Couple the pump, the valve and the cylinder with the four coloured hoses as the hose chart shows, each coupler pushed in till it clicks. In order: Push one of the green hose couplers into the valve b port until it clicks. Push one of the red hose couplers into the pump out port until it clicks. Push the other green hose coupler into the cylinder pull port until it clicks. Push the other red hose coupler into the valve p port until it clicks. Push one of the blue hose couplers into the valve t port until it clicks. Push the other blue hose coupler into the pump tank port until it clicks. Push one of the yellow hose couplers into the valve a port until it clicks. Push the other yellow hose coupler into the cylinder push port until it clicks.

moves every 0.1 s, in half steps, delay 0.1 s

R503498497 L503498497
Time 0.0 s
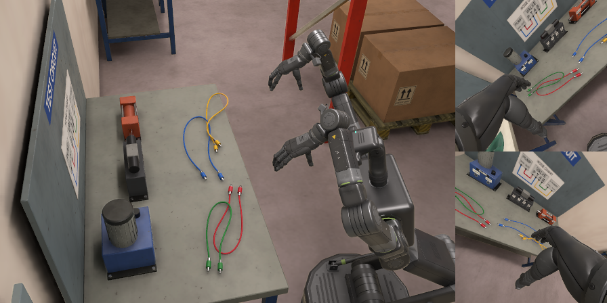C541 R560751634500600500400500499096t515488623i521606624m504606625r487607622l472604602e617767663 L557757530500600500600500501096t515512623i521394624m504394625r487393622l472396602e600752466

B503499502
B512496506
B524492512
B535489518
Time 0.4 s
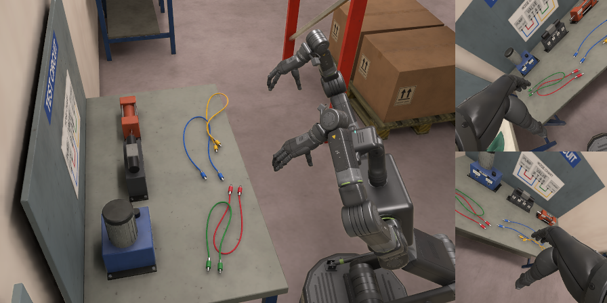C541 R557750633500600500400500498096t515488623i521606624m504606625r487607622l472604602e614767664 L556757530499600500600501502096t515512623i521394624m504394625r487393622l472396602e598752466

B544487523
B551485526
B556483528
B557483529
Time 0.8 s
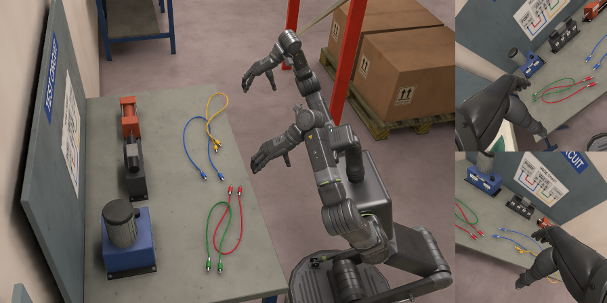C541 R530751631500600500400500491096t515488623i521606624m504606625r487607622l472604602e588767665 L535757528500600500600500509096t515512623i521394624m504394625r487393622l472396602e585752467

B556483528
B551484526
B546486524
B538489520
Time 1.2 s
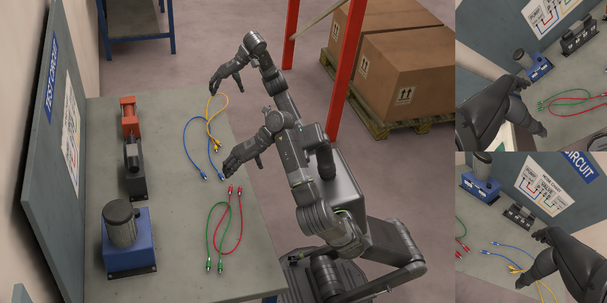C541 R498752626501600500402501482096t515488623i521606624m504606625r487607622l472604602e554767665 L513758524500600500598500518096t515512623i521394624m504394625r487393622l472396602e568752468

B528492514
B517495509
hold
hold
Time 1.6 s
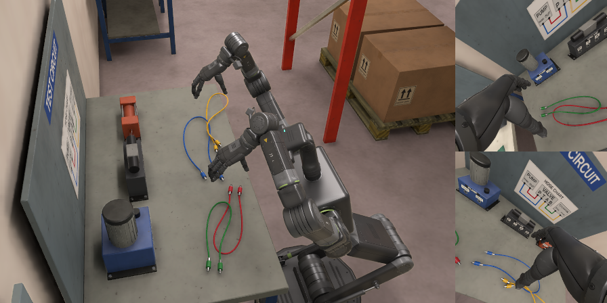C541 R485751622501600500402501478096t515488623i521606624m504606625r487607622l472604602e535766663 L503757520500600500598500522096t515512623i521394624m504394625r487393622l472396602e559751466

hold
hold
hold
hold
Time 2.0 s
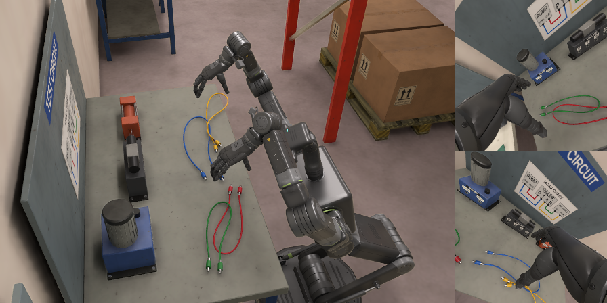C541 R486751623500600500402500479096t515488623i521606624m504606625r487607622l472604602e536767663 L505757521500600500598500521096t515512623i521394624m504394625r487393622l472396602e559751467

hold
hold
hold
hold
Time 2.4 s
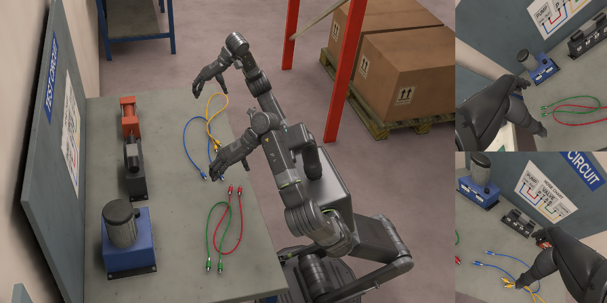C541 R485751623500600500402500479096t515488623i521606624m504606625r487607622l472604602e535767663 L504757521500600500598500521096t515512623i521394624m504394625r487393622l472396602e559752467

hold
hold
Ri501500500r500487501l500497502
Ri502500500m501500500r500460494l502476507
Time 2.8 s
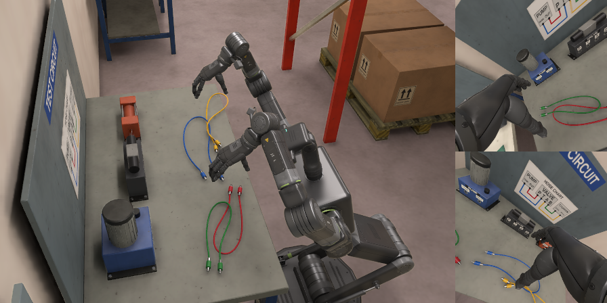C541 R485751623500600500402500479096t515488623i521606624m504606625r487607622l472604602e535767663 L504757521500600500598500521096t515512623i521394624m504394625r487393622l472396602e559752467

Rm502500500r502439468l506444494
Ri502500500m502500500r503448451l507438465
Rr502474452l505460454
Rr501494473l502489463
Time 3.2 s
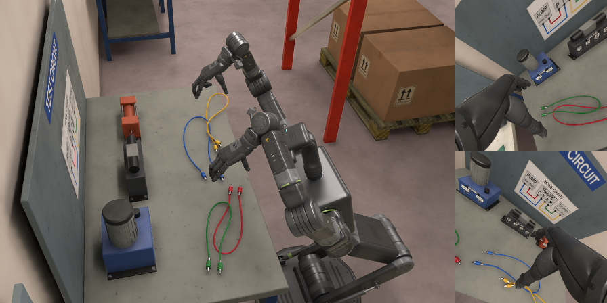C541 R486751623500600500402500479096t515488623i523605624m506606625r490542584l478541586e535767663 L504757521500600500598500521096t515512623i521394624m504394625r487393622l472396602e559752467

Rr500500490l500500487
Rt500501500i500497501m500499500r500500497l500501494
R504504484t500506501i500490501m500493500 L510502484
R502514466t500511501i500485501m500488500 L517510466
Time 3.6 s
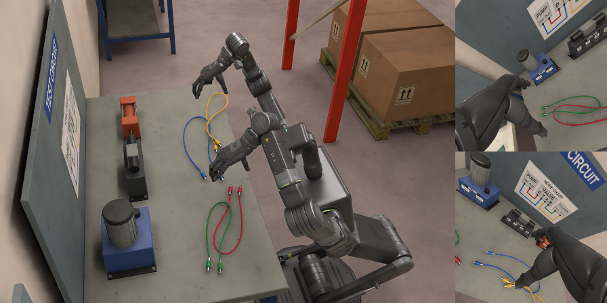C541 R486751622500600500402500479096t515488623i524604625m506606625r490540567l478538561e535767663 L504757521500600500598500521096t515512623i521394624m504394625r487393622l472396602e559752467

R504526442499502501500t500515501i500488500m500488500 L525518440
R502536424497504500500t500513501i500490500m500488500 L530526421
R502544412497504500500t500512500i500489500m500488500 L536530409e537538422
R503548405496504499500t500512500i500489500m500488500 L540532402e546544419
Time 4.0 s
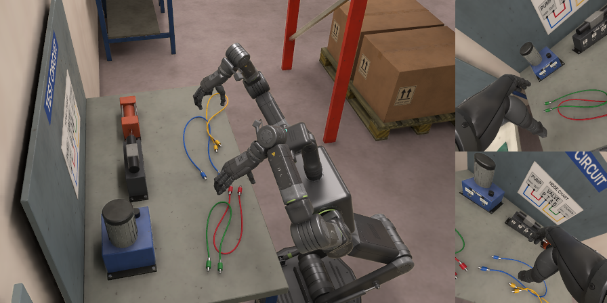C541 R486758610500600499402500481070t515504625i524588626m506591625r490540566l478539559e533768662 L509762507500600500598500522096t515512623i521394624m504394625r487393622l472396602e562756456

R505548404494504500500t500511500i500489500m500488500 L541532401e547550423
R503550405494506500500t500511500i500488500m500488500 L540532402e547556429
R502550404494506500500t500510500i500494500m500489500 L539532401e550560434
R500550405494506500500t500508500i500495500m500495500e477486463 L539532401e553562440
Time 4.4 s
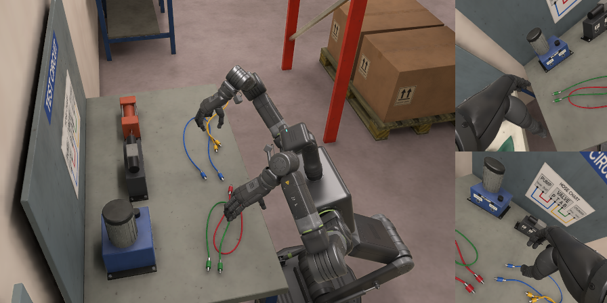C541 R486769589500600496401500484042t515517625i524573626m506576625r490540566l478539559e528767658 L517770486500600500598500521096t515512623i521394624m504394625r487393622l472396602e573767439

R502548407494506500500t500503500m500496500e478484459 L540532402e556562446
R503550405494506500500i500497500e474484452 L541532403e558562453
R502550407493506501500t500506499i500495499m500495499r500500499l501501499e471486444 L537530413
R502550407493506501500t500501500i500499500m500499500r500501500l501500500e473488442 L530524423
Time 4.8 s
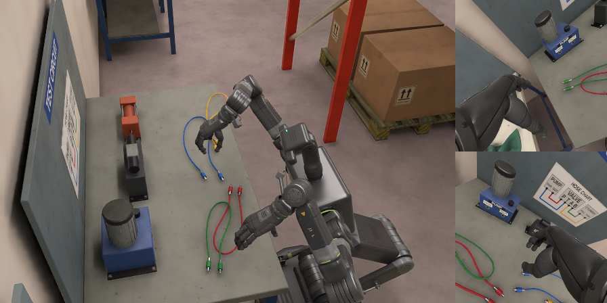C541 R486780568500600492401499489032t515522625i524570626m506570625r490540566l478539559e523764649 L526777465500600500598500522096t515512623i521394624m504394625r487393622l472396602e585780427

R501550408494508500500i500501500e473488437 L523520442
R501550408494508500500r500500501e474488430 L519514457
R503550408493506501500t500499500e475492428 L512506476
R502550409493506501500e477496424
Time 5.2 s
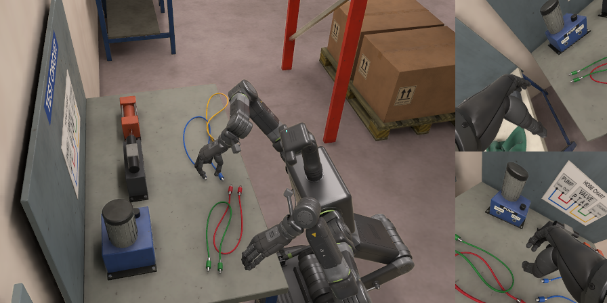C541 R486792548499599488400498494030t515524625i524569626m506569625r490540566l479539560e518761635 L530781453500600500598500521096t515512623i521394624m504394625r487393622l472396602e593790423

R502548409493506501500e479496418
R501550408494506500500
R502548407493506501500
R502550407493506501500
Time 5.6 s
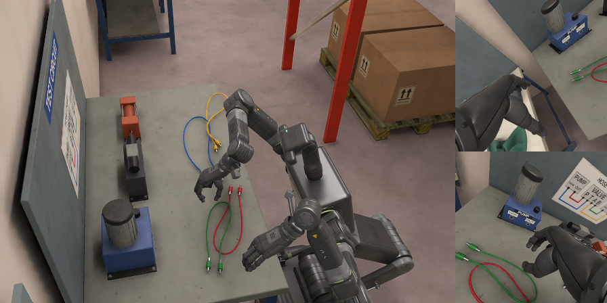C541 R486803527498599484400498499031t515524624i524570626m506569625r490540566l479539560e513760618 L530781453500600500598500522096t515512623i521394624m504394625r487393622l472396602e593790423

R502550409494506500500
R503548411496504501500
R502544418496504501500
R502538429
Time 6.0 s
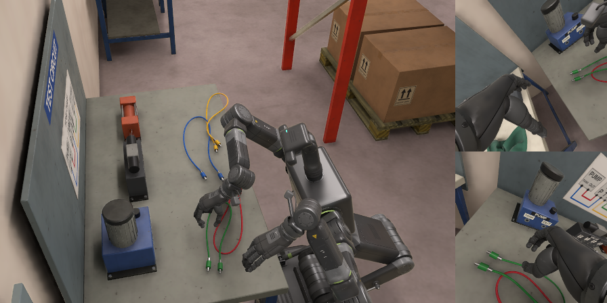C541 R486812510497598482400498502031t515524624i524570626m506569625r490540566l479539560e511764598 L530781453500600500598500522096t515512623i521394624m504394625r487393622l472396602e593790423

R501530445496502501500e492532442
R501522459e485540455
R503512477e488530472
R501502493e496514484
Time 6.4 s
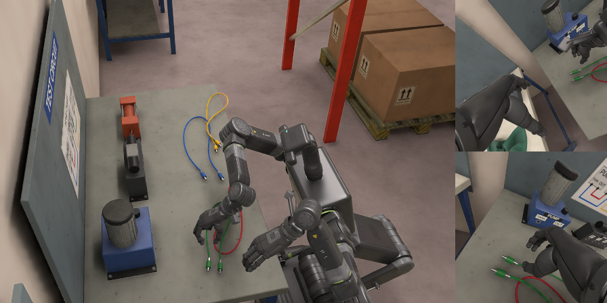C541 R486820496496598480400497504031t515524624i524570626m506569625r490540566l479539560e509770585 L530781453500600500598500522096t515512623i521394624m504394625r487393622l472396602e593790423

hold
hold
L501498501
hold
hold
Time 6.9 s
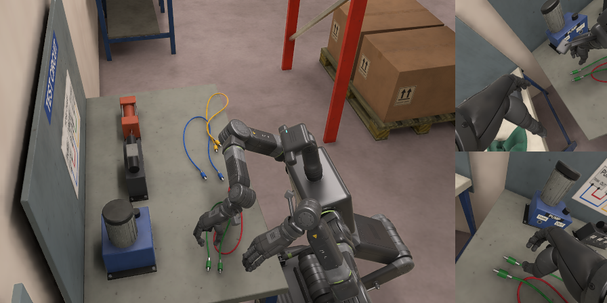C541 R486820495496598479400497504031t515524624i524570626m506569625r490540566l479539560e509772584 L530781453500600500598500522096t515512623i521394624m504394625r487393622l472396602e593790423

R503496506 L503496503
hold
hold
hold
R501516499e489522492
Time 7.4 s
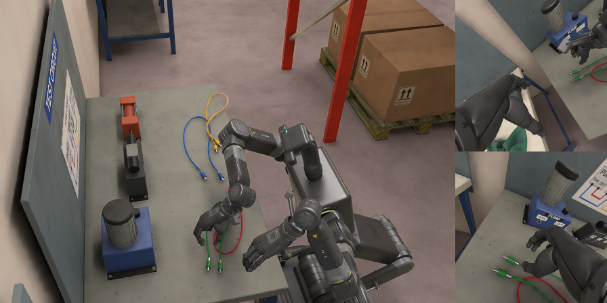C541 R486820496496598479400497504031t515524624i524570626m506569625r490540566l479539560e509771585 L531781453500600500598500522096t515512623i521394624m504394625r487393622l472396602e593790423

R500540494e477544486
R501564490e470564479
R501574487e471568478
R503574489e476570479
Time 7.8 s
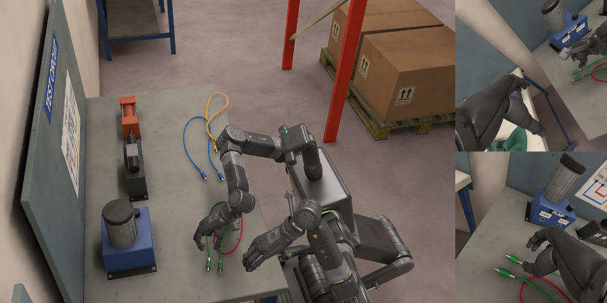C541 R486826494496598479400497504031t515524624i524570626m506569625r490540566l479539560e505779583 L531781453500600500598500522096t515512623i521394624m504394625r487393622l472396602e593790423

R501564490e483558483
R501550493e490542487 L501496504
R501532499
R501516501
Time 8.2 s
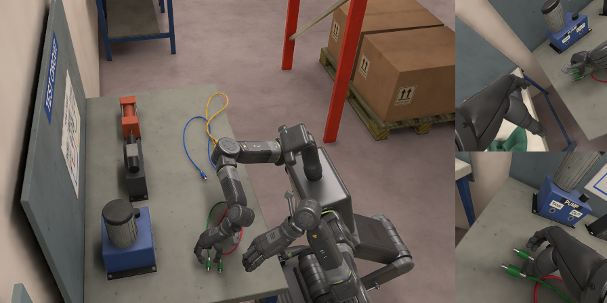C541 R486842491496598479400497504031t515524624i524570626m506569625r490540566l479539560e501791579 L530781453500600500598500522096t515512623i521394624m504394625r487393622l472396602e593790423

R501504501
hold
hold
R501500501t500505500i500494500m500496500
hold
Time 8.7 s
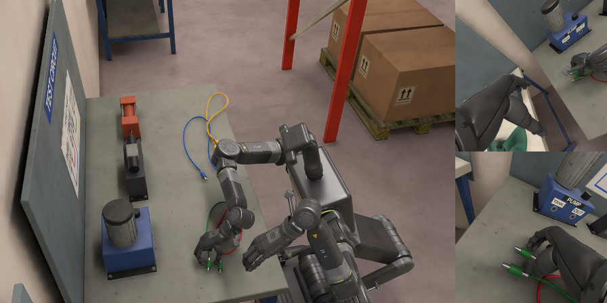C541 R486844491496598479400497504030t515524624i524570626m506569625r490540566l479539560e500792579 L531781453500600500598500522096t515512623i521394624m504394625r487393622l472396602e593790423

Rt500505500i500494500
Rt500505500i500494500m500496501e497512497
R503500503500500503500t500505500i500494500m500496501e494520500
Ri500494500m500496501e496520496
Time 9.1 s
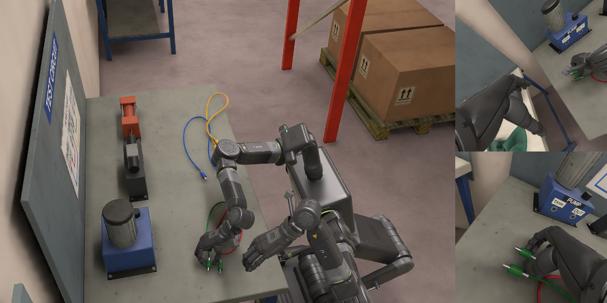C541 R486844491496598479400497504020t515529625i524563626m506565625r490540566l479539560e500793579 L530781453500600500598500522096t515512623i521394624m504394625r487393622l472396602e593790423

Rt500500499i500499500m500495500
R503502503501500501500m500495500
Rm500495500
Rm500495500
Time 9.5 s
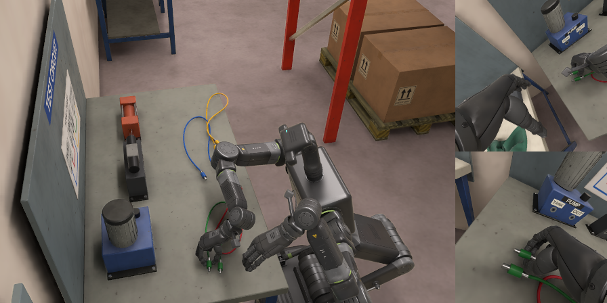C541 R486844491494598480400495504015t515530624i524561626m506560625r490540566l479539560e500795579 L530781453500600500598500522096t515512623i521394624m504394625r487393622l472396602e593790423

Rt500499500m500495500
Rt500503500i499496499m500499499
Rt501513497i499492497m500496497r500500497l500501498
R503498503t502522493i498489496m499493496l500500497
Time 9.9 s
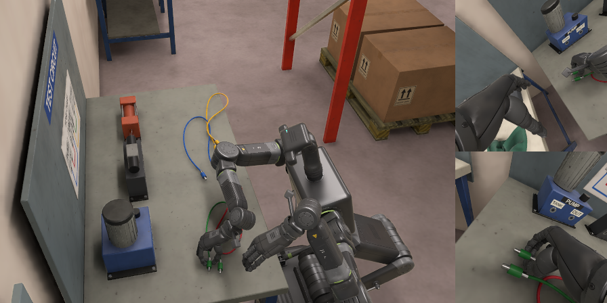C541 R486843491494598480400494504015t515528624i524560626m506557625r490540566l479539560e500795578 L530781453500600500598500522096t515512623i521394624m504394625r487393622l472396602e593790423

R503478503t502523492i498489496m499491496r500500497l501500497
R501452504t502519494i498490497m499493497r500500497l501501497
R499424510499504501500t502514496i498492498m500494498r500500497l501501497e514452506
R496408524499510499500i498491497r500500497
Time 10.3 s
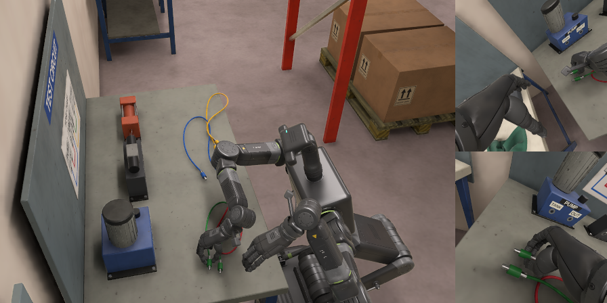C541 R486839491494598480400495504011t514531624i524558625m506557625r490540563l479539556e500793579 L530781453500600500598500522096t515512623i521394624m504394625r487393622l472396602e593790423

R488414552499516499500r500500497l500500498
R480434578500520500500l500500498e502454552
R471462598500524500500t502515495i499492497r500501497l500500498
R471484606500526497500t502518495i499491497m500493497l500501498
